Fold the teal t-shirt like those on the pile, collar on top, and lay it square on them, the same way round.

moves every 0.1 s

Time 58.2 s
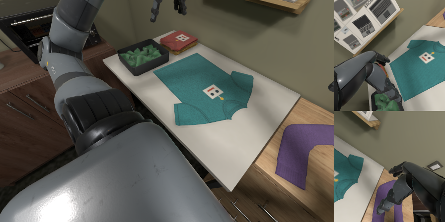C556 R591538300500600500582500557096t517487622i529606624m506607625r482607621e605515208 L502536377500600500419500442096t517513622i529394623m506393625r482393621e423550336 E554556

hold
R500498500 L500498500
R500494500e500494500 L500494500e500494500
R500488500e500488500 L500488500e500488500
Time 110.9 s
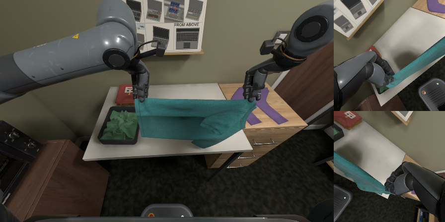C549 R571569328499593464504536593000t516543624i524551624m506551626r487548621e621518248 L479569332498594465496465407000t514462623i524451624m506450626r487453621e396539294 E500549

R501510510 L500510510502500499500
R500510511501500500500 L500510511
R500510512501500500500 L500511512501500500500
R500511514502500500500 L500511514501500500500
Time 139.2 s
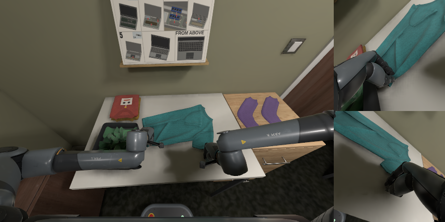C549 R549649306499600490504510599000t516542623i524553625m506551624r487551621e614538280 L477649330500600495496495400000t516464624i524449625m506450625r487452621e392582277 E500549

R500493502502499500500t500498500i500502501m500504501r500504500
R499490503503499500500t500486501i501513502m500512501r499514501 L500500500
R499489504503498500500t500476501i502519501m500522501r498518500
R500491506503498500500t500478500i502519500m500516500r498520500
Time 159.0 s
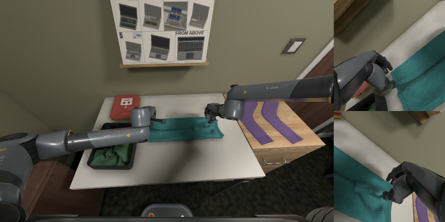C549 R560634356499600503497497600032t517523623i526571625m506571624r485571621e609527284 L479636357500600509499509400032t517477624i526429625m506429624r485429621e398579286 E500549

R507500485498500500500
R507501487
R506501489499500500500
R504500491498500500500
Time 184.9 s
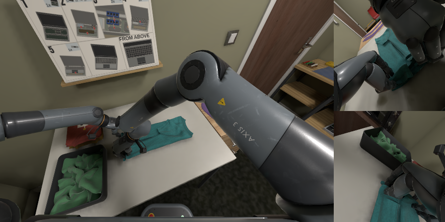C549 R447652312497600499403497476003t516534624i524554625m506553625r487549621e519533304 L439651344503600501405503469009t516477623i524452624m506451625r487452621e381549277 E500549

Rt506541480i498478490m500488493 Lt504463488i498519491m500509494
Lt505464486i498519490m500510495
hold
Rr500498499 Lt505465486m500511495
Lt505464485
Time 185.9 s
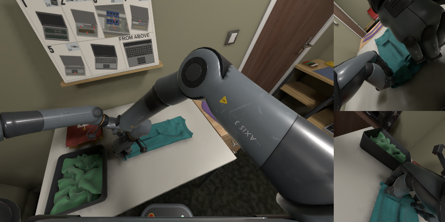C549 R448650312497600499403497476002t516536624i524553625m506554626r487549621e520532304 L440650343503600501405503470001t516469623i524452624m506452625r487452621e381549276 E500549

R504488500 L504488501501500502500
R504486500e502486498 L505486501501500502500
R505486501500500501500e500486497 L506486501501500502500
R507485502e503485498 L507486502502500502500
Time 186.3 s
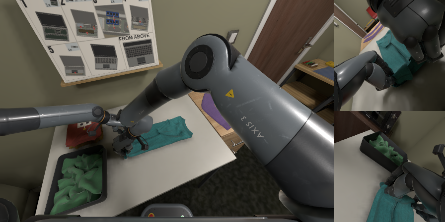C549 R450645313496600499403496476002t516536624i524553625m506554626r487549621e520527303 L441645344500600503405501469001t516469623i524452624m506452625r487452621e381545276 E500549

R509485503e505485499 L509486502502500502500
R510486503499500501500e506486499 L511486503501500502500
R511486503 L511487503502500503500
R512488503 L512488503502500503500
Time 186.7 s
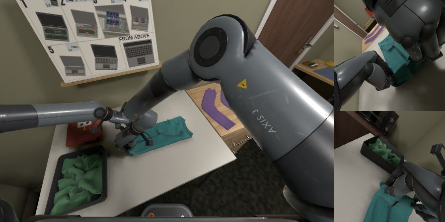C549 R454639314495600499403495477002t516536624i524553625m506554626r487549621e524520303 L445639345496600505405498469001t516469623i524452624m506452625r487452621e382541277 E500549

R512489504500499501500 L512488503501500502500
R512490504 L512490503501501502500
R512491504 L512492504502501502500
R510493503499500500500 L510494503
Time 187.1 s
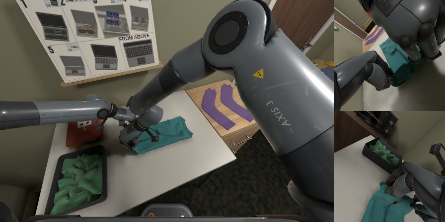C549 R459635315494600499403494476002t516536624i524553625m506554626r487549621e529516303 L450635347493599508405496470001t516469623i524452624m506452625r487452621e383540279 E500549

R508495502 L507494502501500501500
R505497501 L504497501
hold
hold
hold
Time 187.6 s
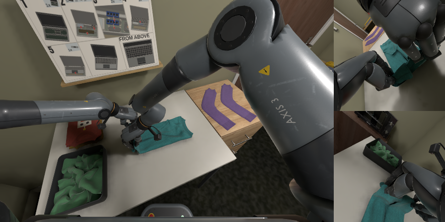C549 R461633316494600498403493476002t516536624i524553625m506554626r487549621e531515303 L452633347492599508405495470001t516469623i524452624m506452625r487452621e383539279 E500549

hold
R500500500
R500501500
hold
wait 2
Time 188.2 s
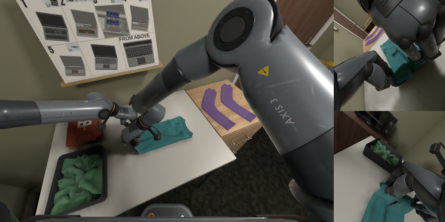C549 R461634316494600498403493476002t516536624i524553625m506554626r487549621e530515304 L452633347492599508405495470001t516469623i524452624m506452625r487452621e383539279 E500549

R504495501 L504495501
R507490502500500501500 L507490502500500501500
R510487502 L510487503
R511486503e505486495 L511486503501500501500e503493504
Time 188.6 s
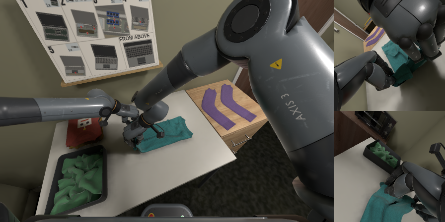C549 R464629317493600498403492476002t516536624i524553625m506554626r487549621e533512303 L455629348491599509405494470001t516469623i524452624m506452625r487452621e384538280 E500549

R512485504e505485494 L512485503e504492505
R512485503500500501500e509486495 L512485504501500501500
R513485503e512487496 L513485504501500501500
R515485504 L515485504501500501500
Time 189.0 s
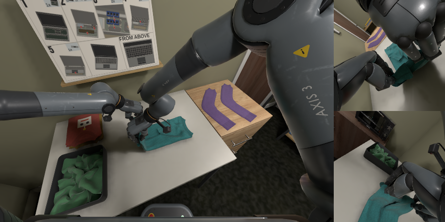C549 R470623319492600498403491476002t516536624i524553625m506554626r487549621e537506301 L461622350490599510405493469001t516469623i524452624m506452625r487452621e386536282 E500549

R516485506 L516485505501501501500
R517486505499500500500 L516486505501501501500
R517488505 L517487505501500501500
R517489505500500501500 L517489505502500501500
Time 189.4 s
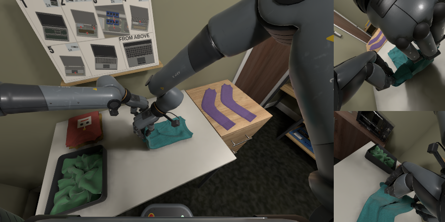C549 R476618320491600497403491476002t516536624i524553625m506554626r487549621e542501299 L467617352489599512405493470001t517469623i524452624m506452625r487452621e388534285 E500549

R518492506 L518492505502500502500
R519494506499500501500 L519494506
R519497506 L519497507
R520500507500500501500 L519501506500500501500
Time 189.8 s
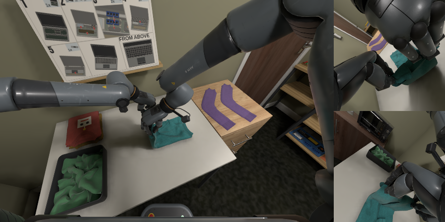C549 R485615323490599497404489476002t516536624i524553625m506554626r487549621e549500299 L476615355487598513405491469001t517469623i524452624m506452625r487452621e392535290 E500549

R520503507500500501500 L519503506499500502500
R520506507499500501500 L520505507e518501517
R520508507499500501500 L520507507499500501500e519503517
R520509507500500502500 L520509507499500501500
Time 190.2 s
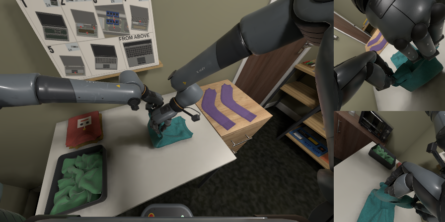C549 R494618326487599496404487476002t516536624i524553625m506554626r487549621e556502300 L485617358484598511405489470001t516469623i524452624m506452625r487452621e399536297 E500549

R520510507500500502500 L519511507499500501500
R520511507 L519511507499500501500
R519512507500500501500 L519511507498500501500
R519513507500500502500 L519512507498500501500
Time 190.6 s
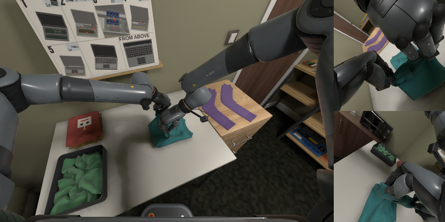C549 R501622329485599496404485476002t516536624i524553625m506554626r487549621e562506303 L492621360483598509406486470001t516469623i524452624m506452625r487452621e408540303 E500549

R520515506499500502500 L519515507497500501500
R520517507499500502500 L519517507496499501500
R520519507500500502500 L519519507497499502500
R519520507500500502500 L519520506497500501500
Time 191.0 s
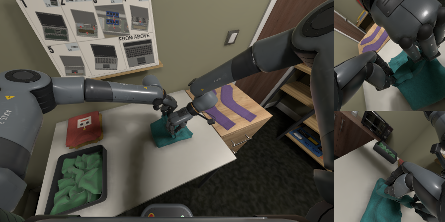C549 R510630332482598496405481476002t516536624i524554625m506555626r487549621e568514305 L502630363481598503406482470001t516469623i524452624m506452625r487452621e418545309 E500549

R517520506499500502500 L517519506497500501500
R515519504499500502500 L514518505497499501500e524510508
R512515504500500502500i498478489 L511516504497499501500
R509512503500500502500 L509512504497500501500
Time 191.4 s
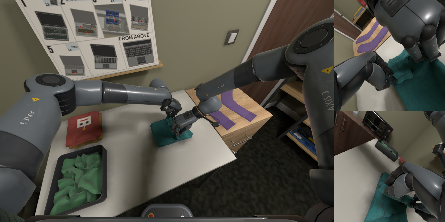C549 R516637334478597495405478476002t516536624i524554625m506555626r487549621e572522307 L507637365479598497407479470001t516469623i524452624m506452625r487452621e427550312 E500549

R507510502 L507510503498500501500
R506509502500500502500 L506509502499500501500
R505507502500500502500 L504507502499500501500
R504506502500500502500 L504506502
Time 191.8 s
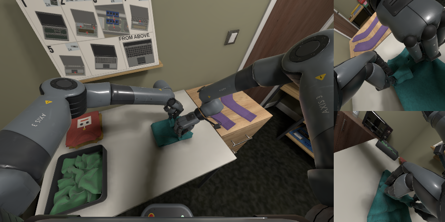C549 R519641335476597494406475477002t516536624i524554625m506555626r487549621e575526308 L510641366478597495407477470001t516469623i524452624m506452625r487452621e433554312 E500549

R503505501 L503505501499500500500
R502505501499500501500 L502504501499499501500
R501504500499500501500 L501503501499499501500
R501503500500500501500 L501503500499500500500
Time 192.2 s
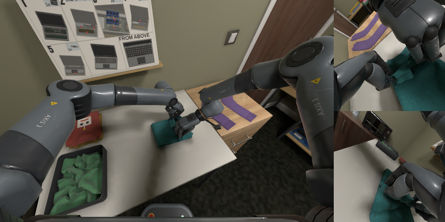C549 R520643335474596493407473477002t516536624i524554625m506555626r487549621e575529308 L511643367477597493408476470001t516469623i524452624m506452625r487452621e435555313 E500549

L501501500
hold
hold
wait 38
R499501499 L500502500
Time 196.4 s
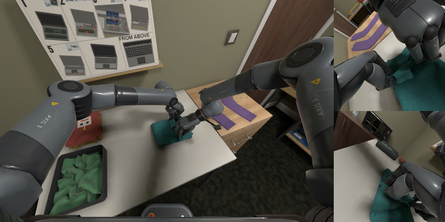C549 R520643335474596494407473477002t516536624i524554625m506555626r487549621e576530308 L511643367477597493408476470001t516469623i524452624m506452625r487452621e435556313 E500549

R498503499 L499503500
R498504499 L499504499
R498505499 L499505499
R497505499 L499505499
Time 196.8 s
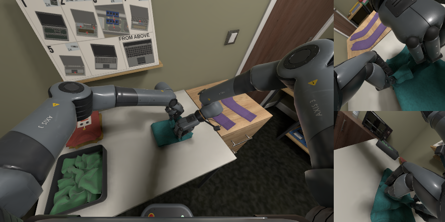C549 R519645335474596493407473477002t516536624i524554625m506555626r487549621e575531308 L510645366477597493408476470001t516469623i524452624m506452625r487452621e435557312 E500549

R497505499 L499505500
R497504499 L499504500
R497503499 L499503499
L499502499
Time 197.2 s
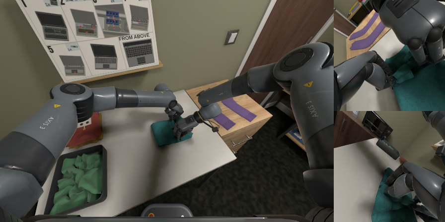C549 R518647335474596494407473477002t516536624i524554625m506555626r487549621e574533309 L510646366477597493408476470001t516469623i524452624m506452625r487452621e435558312 E500549

R500501500
R500501500
hold
hold
L500500500
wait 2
R500500500500500499500t505532485i499484492m500490494r500502500 L500500500500500499500t504470488i499515492m500507495r500497500
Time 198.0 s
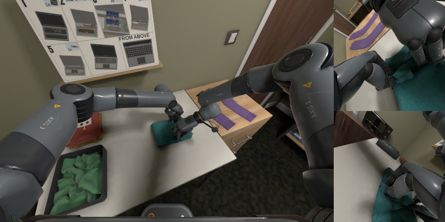C549 R517647335474596494407473477002t516536624i524554625m506555626r487549621e574533309 L510646366477597493408476470001t516469623i524452624m506452625r487452621e436558312 E500549

R501500500500500498500t503512495i500499497m500502497r499508500 L500500500501500498500t502487496i500496500m500493499r499490500
R501500500501500497500t501491499i501515500m500514499r498518500 L500500500501500496500t501504500i502480502m500478502r498480501
R500500500501500496500t501485500i502516500m500515499r498520500 L501500500501500495500t500510501i502479500m500484500r499484500
R501500500501500495500t501482501i501515500m500514500 L502500500501500495500t500515502i502482499m500485499r499492499
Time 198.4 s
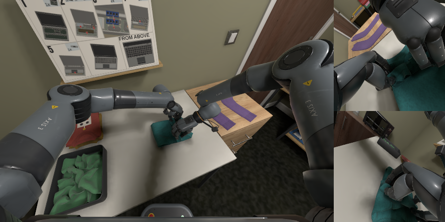C549 R518647335478597494406477477019t517531623i525565625m506566625r486565621e573531309 L510647367482598494406481470018t517470623i525436626m506435626r486436622e433559312 E500549

R502500500501500495500t500490501i501507500m500505500 L502499501502500496500t500509501i501492499m500494499r499493499
R503499501501500496500t500497500i500501500 L503499501502500495500t500503500i500498500
R503499501501500496500t500501500 L503500500502500495500
R504500501502500495500 L503500501501500495500t500499500
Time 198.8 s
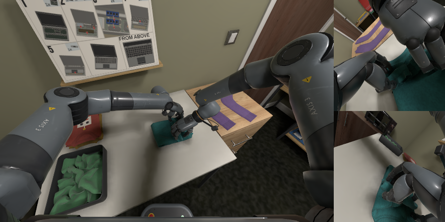C549 R519647335484599496404484476034t517521624i526571625m506572625r485571621e570528309 L512646367489599497405489470033t517478623i526428625m506429625r485429621e431560311 E500549

R504500501502500495500 L504500501501500495500
R504499501501500495500 L504500501502500495500
R504499501501500495500 L505500501502500495500
R505500501501500495500 L505500501502500495500e498501499
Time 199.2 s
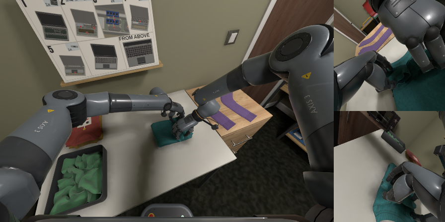C549 R521647336491600498403491476033t517522624i526571625m506572625r485571621e568525309 L514647367496600499405496470033t517478624i526429625m506429625r485429621e429562310 E500549

R505500501501500495500 L505500501502500495500
R506500502501500496500 L507499502501500495500
R508500503501500496500 L508500502501500496500
R510500503501500496500 L510500503501500496500
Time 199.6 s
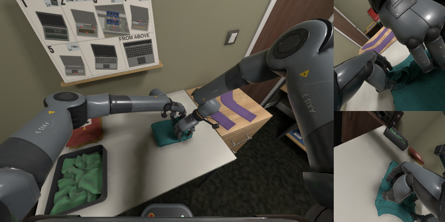C549 R524647336498600499403498476033t517522624i526571625m506572625r485571621e565523309 L517646368503600501405503469033t517478624i526429625m506429625r485429621e430563310 E500549

R510500503501500496500 L510500503501500496500
R510500503501500496500 L510500503501500496500
R509500503501500496500 L509500503502500497500
R508500503501500496500 L508500503502500497500
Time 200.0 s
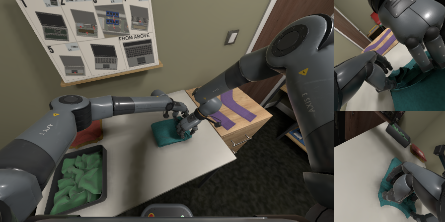C549 R529647338504600501403504476033t517522624i526571625m506572625r485571621e564521309 L521647370509600503405509470033t517478624i526429625m506429625r485429621e432566310 E500549

R506499503501500496500 L507500502501500496500
R505498502 L505499502
R503496500 L503497501
R503492500500500501500 L503492501
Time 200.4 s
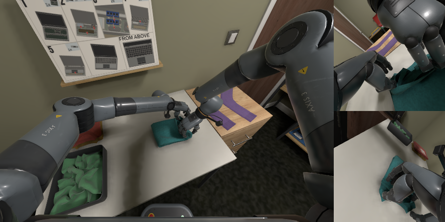C549 R532646339508600502403508476033t517522624i526571625m506572625r485571621e563520308 L524646371513599503406513470033t517478624i526429625m506429625r485429621e433567309 E500549

R503488500 L503487500500500501500
R503484500500500501500 L502484500
R502481500 L501482500500500501500
R501480500499500501500 L501481500500500501500e499486504
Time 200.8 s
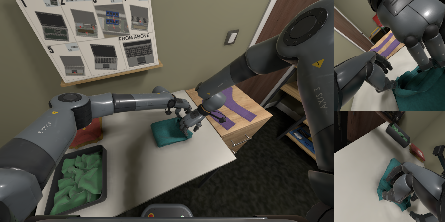C549 R532641339506600502403507476033t517522624i526571625m506572625r485571621e564515306 L525641371512599503405512470033t517478624i526429625m506429625r485429621e432563310 E500549

R500481500 L501482500500500502500
R500486500500500501500 L501487500
hold
hold
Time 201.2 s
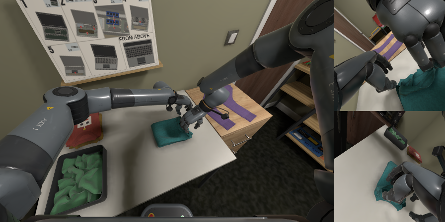C549 R533634339505600501403505476033t517522624i526571625m506572625r485571621e565511304 L525634371510599504405510470033t517478624i526429625m506429625r485429621e431559311 E500549

hold
hold
hold
hold
hold
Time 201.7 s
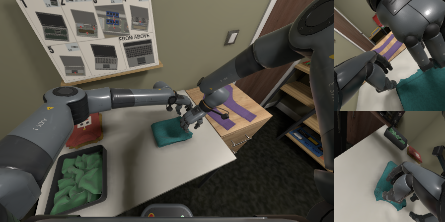C549 R533634339505600501403505476033t517522624i526571625m506572625r485571621e565511304 L525634371510599504405510470033t517478624i526429625m506429625r485429621e432559311 E500549

hold
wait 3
R500500500500501500500 L499499500
R499499499500504501500t500498500i500502500m500502500r500502500 L495498499t500502500i500498500m500498500r500498500
R498497497500507501500 L490498498500501499500
